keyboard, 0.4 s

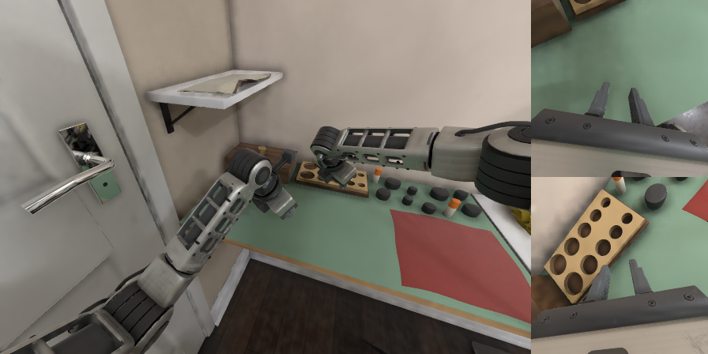R 225 366 513, 40 81 42, 56 15 -82, 33. L 52 366 395, 38 83 41, 56 15 -82, 33. Base. Head 0 34. Camera 434, 0 56 83, 100 0 0

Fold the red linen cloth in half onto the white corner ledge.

R> d1 f15 s9 k5 e8 l3 z4 L> a13 f15 w16 k5 e8 l3 z4
